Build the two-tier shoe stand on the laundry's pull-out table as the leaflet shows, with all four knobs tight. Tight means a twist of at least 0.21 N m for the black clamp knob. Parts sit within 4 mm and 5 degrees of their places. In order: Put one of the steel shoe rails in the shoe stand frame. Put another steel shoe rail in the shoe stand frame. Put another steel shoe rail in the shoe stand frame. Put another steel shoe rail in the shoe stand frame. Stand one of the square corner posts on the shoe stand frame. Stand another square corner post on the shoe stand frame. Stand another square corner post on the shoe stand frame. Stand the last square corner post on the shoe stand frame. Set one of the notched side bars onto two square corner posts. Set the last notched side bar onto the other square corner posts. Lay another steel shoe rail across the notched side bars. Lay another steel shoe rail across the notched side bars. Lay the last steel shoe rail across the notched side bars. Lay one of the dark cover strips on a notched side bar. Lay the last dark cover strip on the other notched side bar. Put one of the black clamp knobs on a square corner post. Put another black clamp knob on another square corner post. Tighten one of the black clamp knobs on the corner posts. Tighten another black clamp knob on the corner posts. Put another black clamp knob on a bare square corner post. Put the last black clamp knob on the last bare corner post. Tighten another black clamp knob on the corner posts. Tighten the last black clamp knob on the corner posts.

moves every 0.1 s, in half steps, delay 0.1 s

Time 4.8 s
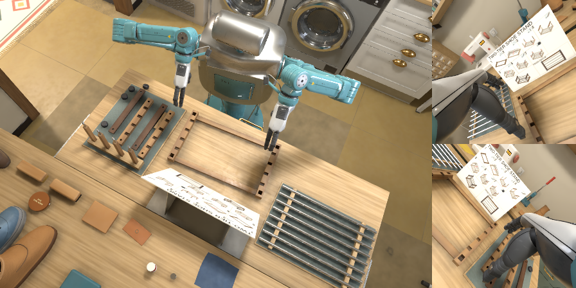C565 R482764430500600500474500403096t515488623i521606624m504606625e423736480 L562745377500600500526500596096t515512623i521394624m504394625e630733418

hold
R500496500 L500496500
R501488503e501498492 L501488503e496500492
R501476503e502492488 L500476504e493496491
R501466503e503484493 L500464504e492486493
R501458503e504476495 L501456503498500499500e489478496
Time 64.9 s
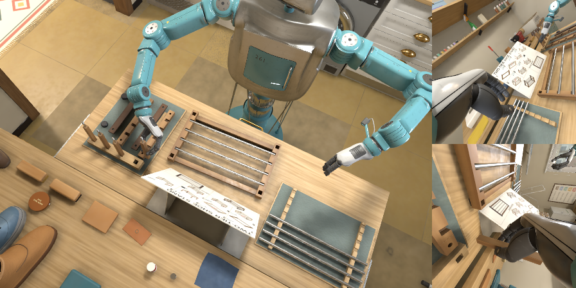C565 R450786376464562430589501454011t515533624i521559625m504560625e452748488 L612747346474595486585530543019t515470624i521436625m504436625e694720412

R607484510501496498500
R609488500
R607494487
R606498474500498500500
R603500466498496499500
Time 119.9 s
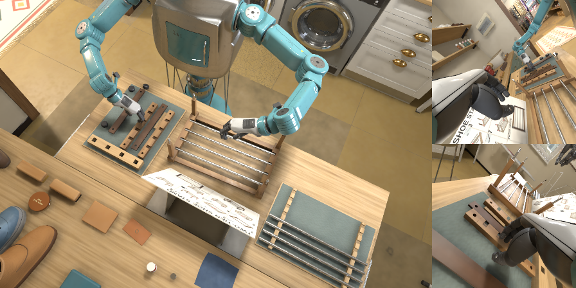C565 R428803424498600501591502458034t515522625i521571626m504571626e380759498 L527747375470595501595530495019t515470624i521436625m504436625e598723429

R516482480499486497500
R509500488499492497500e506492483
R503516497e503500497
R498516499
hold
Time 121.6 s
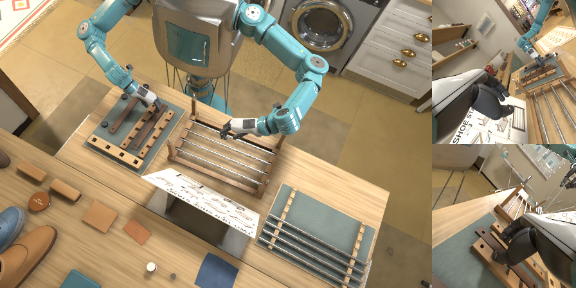C565 R447801438506600497594494466032t515523625i521570626m504570626e380763502 L527747375470595501595530495019t515470624i521436625m504436625e598723429

R520534520
R508534507
R501526503
R493512502
R483510506
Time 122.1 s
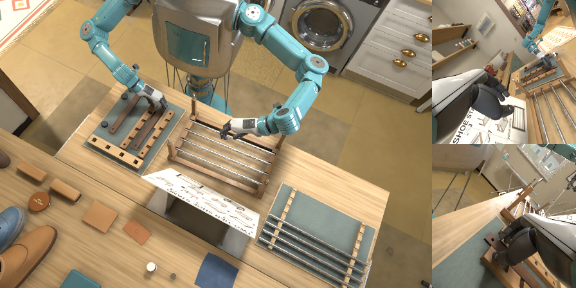C565 R450806441507600497594493466031t515525624i521570626m504570626e381765505 L527747375470595501595530495019t515470624i521436625m504436625e598723429

R478508507
R478508509t500495501
R477506511
R477506511t500490502
R482504508t500487502
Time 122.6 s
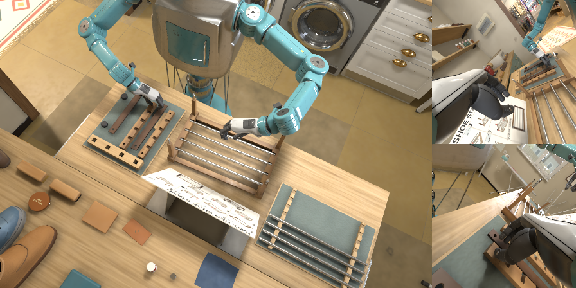C565 R446806442507600497594492466024t515531623i521570626m504570626e379764507 L527747375470595501595530495019t515470624i521436625m504436625e598723429

R490502503t501486502
R496498499t500494501
Rt500502500
hold
hold
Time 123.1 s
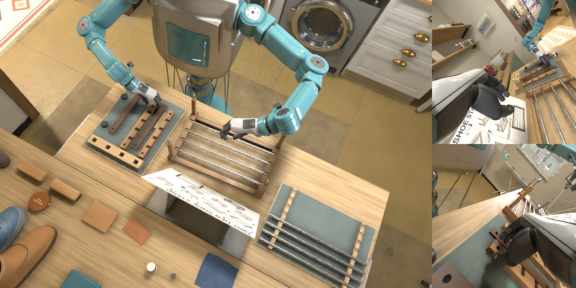C565 R444806443507600498594493466035t515521625i521570626m504570626e378764509 L527747375470595501595530495019t515470624i521436625m504436625e598723429

R500500500t500502500
R500490500
R500472500
R491466484
R475478459501502503500
R460490431502502505500
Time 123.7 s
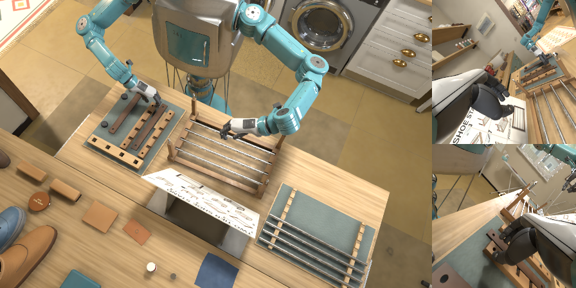C565 R443802442507600497594493466032t515523625i521570626m504570626e377762507 L527747375470595501595530495019t515470624i521436625m504436625e598723429

R451494415502500507500
R453496416502500507500
R460496431502500507500
R474502456
R488514481
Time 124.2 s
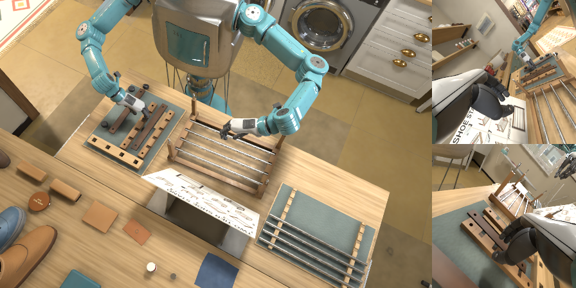C565 R432800423502600500594498465032t515523625i521570626m504570626e381758494 L527747374470595501595530495019t515470624i521436625m504436625e598723429

R497520497499502502500
hold
R500504500
hold
hold
hold
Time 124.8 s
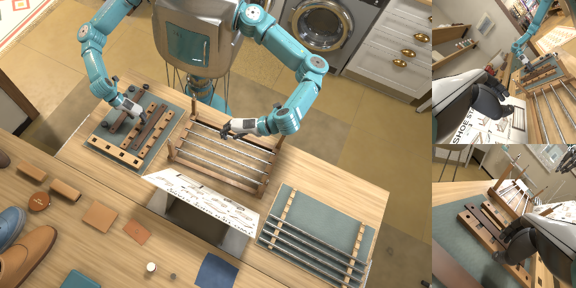C565 R430803420500600499594500465032t515523625i521570626m504570626e383758493 L527747375470595501595530495019t515470624i521436625m504436625e598723429

R494498476
R489496451499500497500
R486492430498498495500
R484492423498498495500
R482492423498500495500
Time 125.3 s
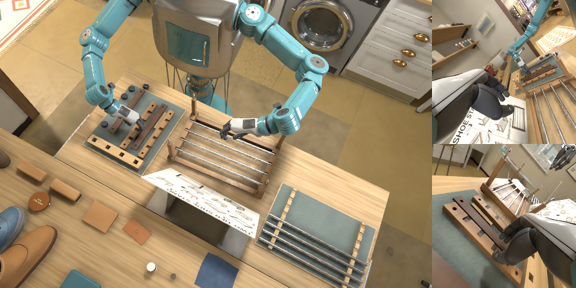C565 R428802410503600499594497466032t515523625i521570626m504570626e387757486 L527747375470595501595530495019t515470624i521436625m504436625e598723429

R481494425498500495500
R484496430497500497500
R487504439497500497500
R491518462
R496532482
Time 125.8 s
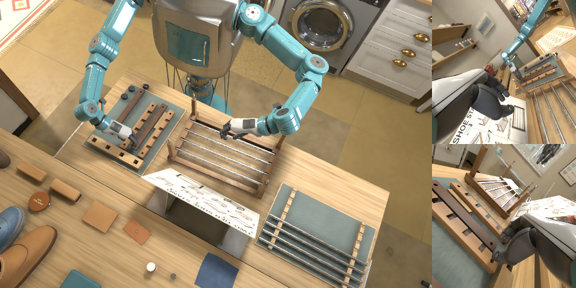C565 R424801392508600497594492466032t515523625i521570626m504570626e402747469 L527747374470595501595530495019t515470624i521436625m504436625e598723429

R498532493
R498524499
R490512503
R482508508
R476506512
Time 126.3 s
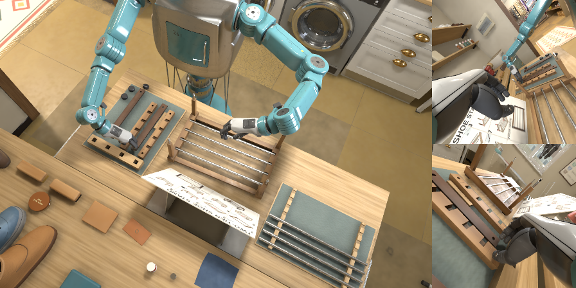C565 R423807391507600497594492466028t516528624i521570626m504570626e408745465 L527747375470595501595530495019t515470624i521436625m504436625e598723429

R478506513t499495500
R483502511t499492501
R492500505t499490501
R495500502t500490502
Rt500490501
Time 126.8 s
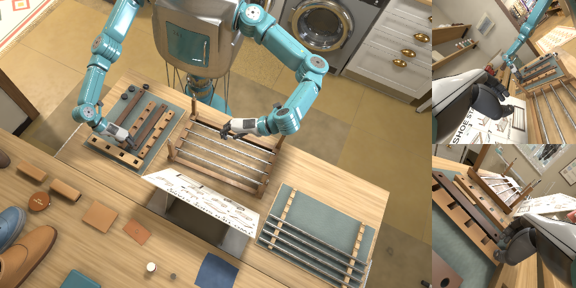C565 R420806393507600497594492466029t515526624i521570626m504570626e405747467 L527747375470595501595530495019t515470624i521436625m504436625e598723429

R497502503
Rt500497501
Rt500503500
Rt500505500
R500490500
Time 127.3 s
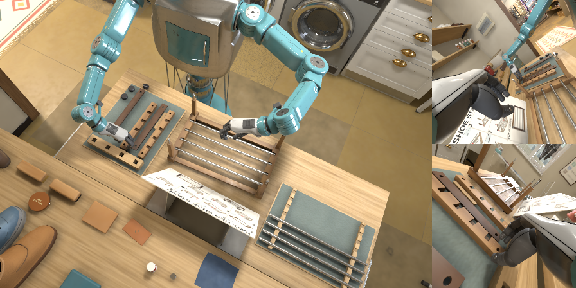C565 R419806393507600497594492466035t515520625i521570626m504570626e404747468 L527747375470595501595530495019t515470624i521436625m504436625e598723429

R500472500
R503466510500504500500e459506525
R512478530501508503500
R520494548503512503500
R525498563502516505500
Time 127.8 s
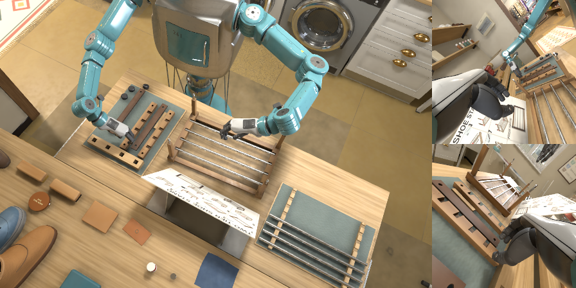C565 R422801399505600497592494461032t515523625i521570626m504570626e393751477 L527747375470595501595530495019t515470624i521436625m504436625e598723429

R533496577504520506500
R535494582504520506500
R533494572503516503500
R524500550502512501500
R512514524502506501500
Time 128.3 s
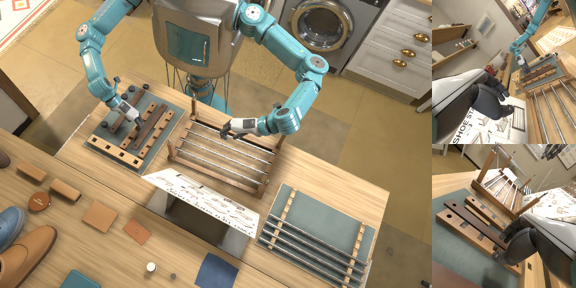C565 R429800416500600499585500447032t515523625i521570626m504570626e382756491 L527747375470595501595530495019t515470624i521436625m504436625e598723429

R502518505
R500514500
hold
hold
hold
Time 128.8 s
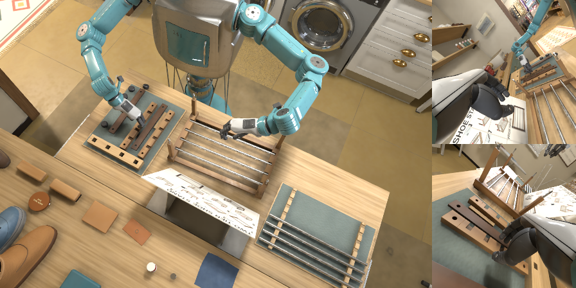C565 R429803417500600500584500446032t515523625i521570626m504570626e381758494 L527747375470595501595530495019t515470624i521436625m504436625e598723429

R504508501500494500500
R507518503501488498500
R509522504501486498500
R506520502500488500500
R504524501
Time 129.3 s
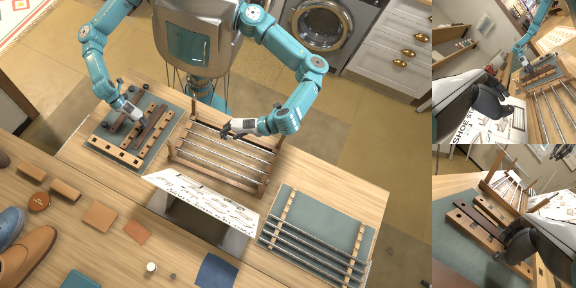C565 R431806418500600500588500453032t515523625i521570626m504570626e383759493 L527747375470595501595530495019t515470624i521436625m504436625e598723429

R502528501t500504500i500496500m500497500
R500518500t500506500i500493500m500495500
R500506500500498500500t500506500i500493500m500495500
Rt500501500i500498500m500494500
Rt500505498i500496498m500499499
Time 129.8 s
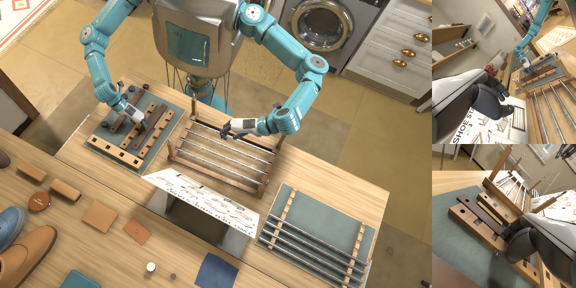C565 R431810418500600500589500455025t515526625i521566626m504567626e384761493 L527747375470595501595530495019t515470624i521436625m504436625e598723429

R497502501t500508498i500494498m500499499
hold
hold
R500498500
R500496500m500498499
R500484500
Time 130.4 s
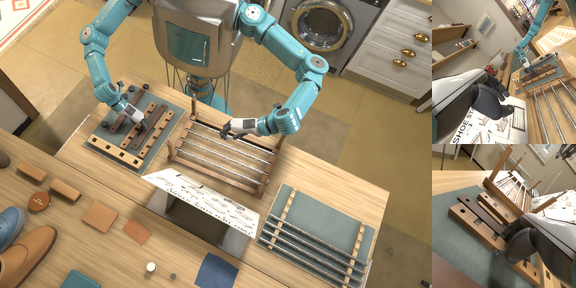C565 R431810418500600500589500455024t515527625i521566626m504567626e384761493 L527747375470595501595530495019t515470624i521436625m504436625e598723429

R500472500
R500468500
R504468500e489482494
R519458494
R538446491
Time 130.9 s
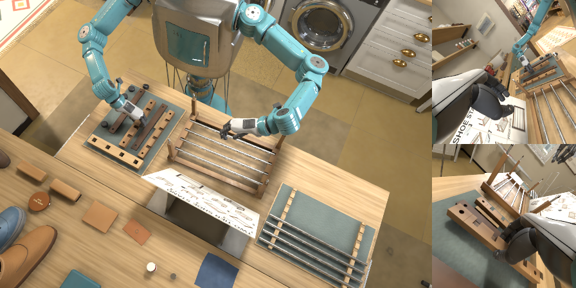C565 R432803418500600500589500455024t515527625i521566626m504567625e382757491 L527747375470595501595530495019t515470624i521436625m504436625e598723429

R556432487500498500500
R565422486500496500500
R570418486500496500500
R570416484
R570416484500498500500
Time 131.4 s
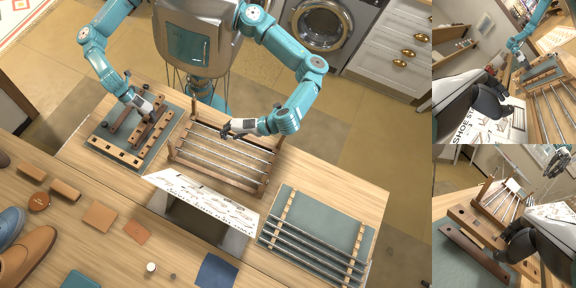C565 R447784415500600500590500457024t515527625i521566626m504567625e388750480 L527747375470595501595530495019t515470624i521436625m504436625e598723429

R570416484500496500500t502507499
R572420484501496498500
R575424483501496498500
R582438482500496500500
R586454481
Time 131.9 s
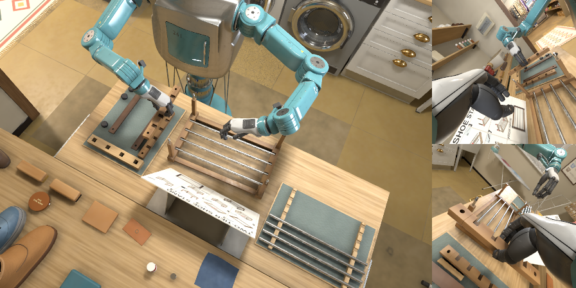C565 R464765411500600500591500460024t516527625i521566626m504566625e398741469 L527747375470595501595530495019t515470624i521436625m504436625e598723429

R575474483
R556490487498498499500
R530506494
R510518497
R500516500
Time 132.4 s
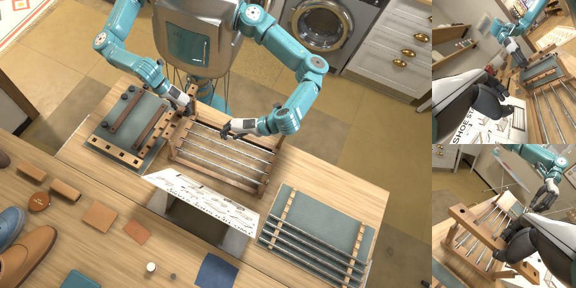C565 R481760407500600500592500461024t516527625i521566626m504566625e411737461 L527747375470595501595530495019t515470624i521436625m504436625e598723429

hold
hold
R500500500
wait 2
R500506500
R503512499
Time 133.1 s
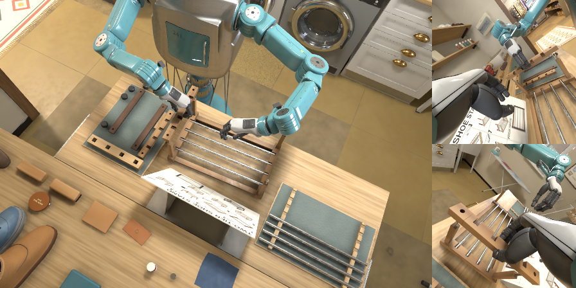C565 R481761407500600500592500461024t516527625i521566626m504566625e411738462 L527747375470595501595530495019t515470624i521436625m504436625e598723429

R503520499
R502522501e497506503
R499516502t500507498m500499500
hold
R500500500
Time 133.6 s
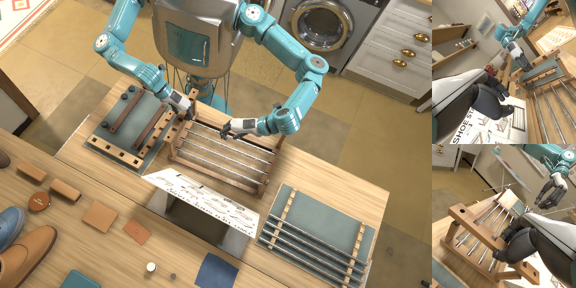C565 R481766407500600500592500461024t515527625i521566626m504567625e410739462 L527747375470595501595530495019t515470624i521436625m504436625e598723429

hold
hold
R500512500502500501500
R500526500
R500534500
